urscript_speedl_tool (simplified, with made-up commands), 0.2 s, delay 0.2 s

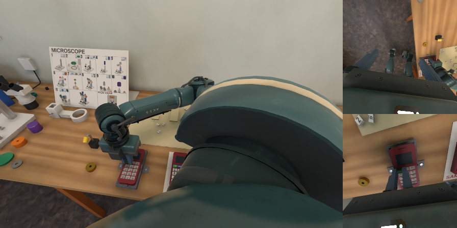R -156 463 257, 0 100 0, 99 0 -13, 13. L -423 167 78, 0 100 0, 55 0 84, 110. Base. Head -57 43. Camera 1287, 0 68 73, 100 0 0

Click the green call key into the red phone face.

right: speedl(in_tool([0.000, 0.000, 0.000, 0.00, 0.00, 0.00]), a=5)
right: rq_move(235)
left: speedl(in_tool([0.000, 0.000, 0.000, 0.00, 0.00, 0.00]), a=5)
left: rq_move(0)
set_base([0.000, 0.000, 0.00])
set_head([0.00, 0.00])
